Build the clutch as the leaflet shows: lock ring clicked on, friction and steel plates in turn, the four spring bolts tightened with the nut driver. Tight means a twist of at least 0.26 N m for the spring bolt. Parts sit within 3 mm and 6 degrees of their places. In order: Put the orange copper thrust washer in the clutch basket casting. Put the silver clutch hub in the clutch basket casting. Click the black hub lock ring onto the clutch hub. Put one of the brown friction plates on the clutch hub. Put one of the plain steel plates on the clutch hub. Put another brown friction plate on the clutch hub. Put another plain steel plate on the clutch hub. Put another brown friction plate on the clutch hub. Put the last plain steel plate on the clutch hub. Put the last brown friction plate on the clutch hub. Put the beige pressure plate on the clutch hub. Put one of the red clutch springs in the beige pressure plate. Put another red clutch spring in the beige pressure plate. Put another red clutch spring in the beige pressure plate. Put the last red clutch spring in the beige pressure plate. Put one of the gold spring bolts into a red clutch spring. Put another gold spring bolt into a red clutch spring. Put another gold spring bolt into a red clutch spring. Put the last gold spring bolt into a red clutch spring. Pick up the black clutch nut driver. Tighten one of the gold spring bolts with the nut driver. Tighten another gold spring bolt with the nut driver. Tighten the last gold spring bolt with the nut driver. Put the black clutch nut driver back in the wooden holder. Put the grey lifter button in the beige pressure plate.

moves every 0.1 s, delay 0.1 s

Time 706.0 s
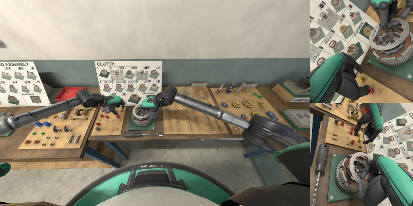C551 R489625333500600500413500549002t518533606i518557608m507544568r490541561l479540555e586577284 L445627341500600500445499417020t515478625i515429626m506456575r490460566l479461560e380555258 E497551

R498507500499499498500
R498513500497499495500
R498515500
R499514500
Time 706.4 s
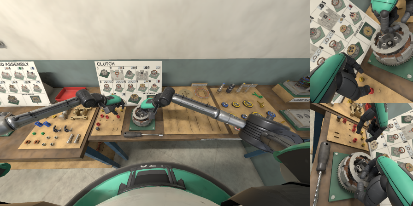C551 R488629333504600497413505548002t518533606i518557608m507544568r490541561l479540555e584578285 L445627341500600500445499417020t515478625i515429626m506456575r490460566l479461560e380555258 E497551

R500508500
hold
hold
hold
R500500500
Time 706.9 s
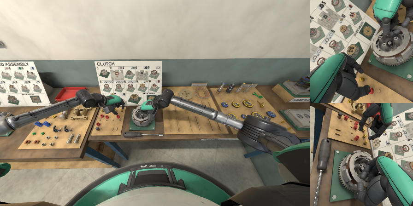C551 R488632333504600497413505548002t518533606i518557608m507544568r490541561l479540555e583579285 L445627341500600500445499417020t515478625i515429626m506456575r490460566l479461560e380555258 E497551

R500501500m500500501
R500502499r500500501l500500501
R499502499i501498499
R499501499500501500500i500499500m500500499r500500499l500500499
Rt500499500i500501500r500500499l500500499
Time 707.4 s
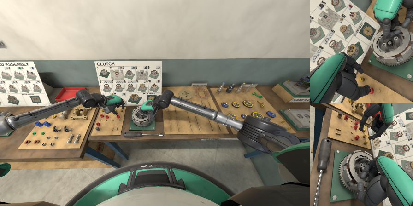C551 R488632333504600497413505548002t518533606i519557608m507544569r490541561l479540556e583579285 L445627341500600500445499417020t515478625i515429626m506456575r490460566l479461560e380555258 E497551

Rt500498500i499502499
R501501500t500497500i500503499
Rt500496500i500503500
Ri499508500m500500502r500500502l500500502
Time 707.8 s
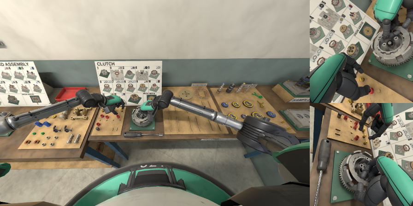C551 R488632333504600497413505549005t518531606i518559607m507544568r490541560l478540555e583579284 L445627341500600500445499417020t515478625i515429626m506456575r490460566l479461560e380555258 E497551

Ri499506500m500500503r500499503l501499503
Rt499500501i499504500m499500504l501499504
Rm499500504r500499503
Rm499500505l500500502
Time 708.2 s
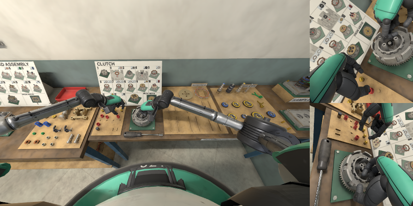C551 R488632333504600497413505549011t518528606i517565608m507544570r490540563l479539557e583579285 L445627341500600500445499417020t515478625i515429626m506456575r490460566l479461560e380555258 E497551

Rm500500506r500500502
hold
Rm500501504
hold
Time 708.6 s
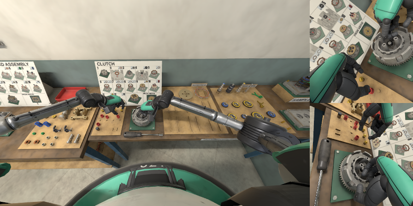C551 R488632333504600497413505549011t517529607i517566608m506543576r490540565l479539559e583579284 L445627341500600500445499417020t515478625i515429626m506456575r490460566l479461560e380555258 E497551

R504493502t500494500i500505500
R510480506i499505500
R522476513m500500499
R538486520i499503500
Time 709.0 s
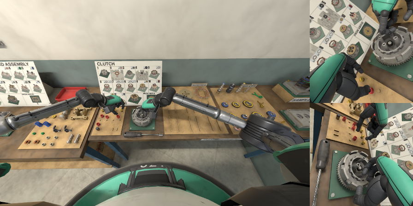C551 R493626335504600497413505549019t517523607i517570608m506544578r490540566l479539559e587576285 L445627341500600500445499417020t515478625i515429626m506456575r490460566l479461560e380555258 E497551

R546497523500501500500i500501500m500500498
R548502523500502500500m500500498
R545503522500507500500m500500498e522488491
R540504520500513500500e518490491
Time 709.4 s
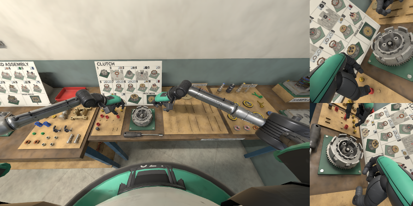C551 R510626344504600497414505551020t517523607i517571608m506544576r490540566l479539559e594573282 L445627341500600500445499417020t515478625i515429626m506456575r490460566l479461560e380555258 E497551

R536505518501518500500
R535506517501519500500
R535506517501519500500
R535506517501519500500
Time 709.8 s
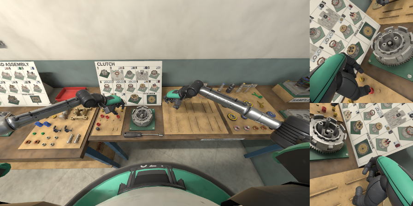C551 R526628352503600497430504571020t517523607i517571608m506544575r490540566l479539559e601570278 L445627341500600500445499417020t515478625i515429626m506456575r490460566l479461560e380555258 E497551

R536506518501519500500
R536507518501519500500
R536507517501519499500
R535507517501519499500
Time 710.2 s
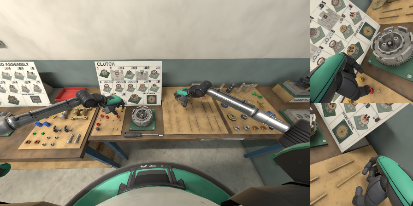C551 R541631359502600497453503588020t517523607i517571608m506544575r490540566l479539559e605569274 L445627341500600500445499417020t515478625i515429626m506456575r490460566l479461560e380555258 E497551

R535506518501519500500
R535506517501519500500
R535506517501519499500
R535506517501519499500
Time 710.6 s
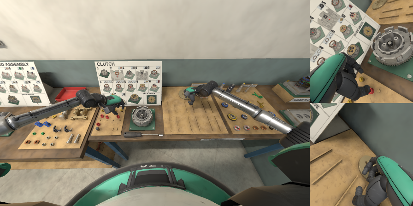C551 R556634367501600498479503598020t517523607i517571608m506544575r490540566l479539559e606570273 L445627341500600500445499417020t515478625i515429626m506456575r490460566l479461560e380555258 E497551

R535506518501518500500
R535506518501518500500
R535506518502519500500e496501506
R536506517502519499500
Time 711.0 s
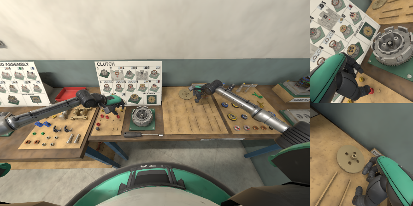C551 R571637374500600498506502600020t517523607i517571608m506544575r490540566l479539559e604571274 L445627341500600500445499417020t515478625i515429626m506456575r490460566l479461560e380555258 E497551

R536506517501519499500
R535505518501519500500
R527504514501515500500
R513502506
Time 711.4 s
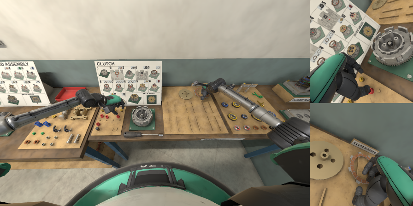C551 R586639382499600500533501594020t517523607i517571608m506544575r490540566l479539559e601571277 L445627341500600500445499417020t515478625i515429626m506456575r490460566l479461560e380555258 E497551

hold
R500499500500500499500
hold
hold
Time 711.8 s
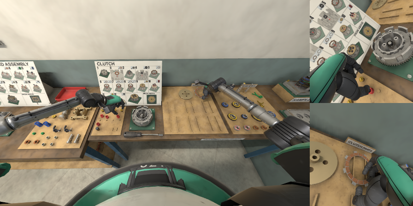C551 R588640383500600500537500593020t517523607i517571608m506544575r490540566l479539559e599572279 L445627341500600500445499417020t515478625i515429626m506456575r490460566l479461560e380555258 E497551

R499507501
R497514502500501500500
R498516501
R499513500
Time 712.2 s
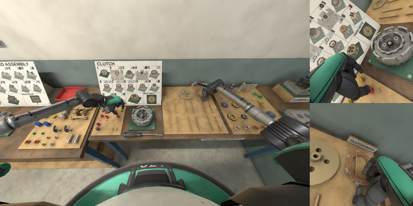C551 R587644383500600499537501593020t517523607i517571608m506544575r490540566l479539559e597573279 L445627341500600500445499417020t515478625i515429626m506456575r490460566l479461560e380555258 E497551

R500507500
hold
R500500500
Rt500503500i500497500
Rt500505500i500495500
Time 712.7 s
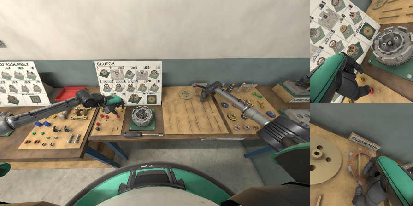C551 R587646383500600500537501593020t517523607i517571608m506544575r490540566l479539559e596574280 L445627341500600500445499417020t515478625i515429626m506456575r490460566l479461560e380555258 E497551

hold
Ri501495500
Ri501495500
Rt500501500i501495500
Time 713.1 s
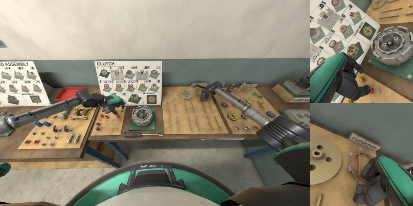C551 R587646383500600500537501593012t517528607i517566608m506543574r490540566l479539559e596574280 L445627341500600500445499417020t515478625i515429626m506456575r490460566l479461560e380555258 E497551

Rt500502500i500495500
Rt500503500i500495500
Rt500504500i500495500
Ri501494500
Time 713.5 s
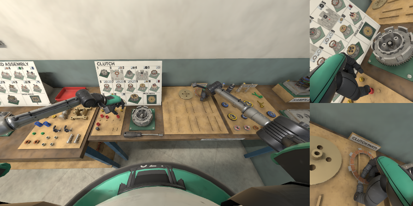C551 R587646383500600500537500593007t517530607i518560608m506543574r490540566l479539559e596574280 L445627341500600500445499417020t515478625i515429626m506456575r490460566l479461560e380555258 E497551

R500499500t500500499i500499499
R500495500t501502498i501497497m500500499r500500499l500500499
R500490500t501503498i501496497m500500497r500500497l500500497
R500481500501500499500t501504498i501495498
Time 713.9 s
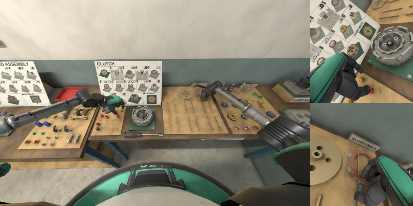C551 R587645383500600500537500593006t517531606i518559608m506544574r490540565l479539559e596574280 L445627341500600500445499417020t515478625i515429626m506456575r490460566l479461560e380555258 E497551

R500477499502500499500t500504498m500500497r500500497
R500483499t500504498i501494497m500500497r500500497l501501498
Ri501493496m500500497l501501498
Rm500500497r500500497l501501498
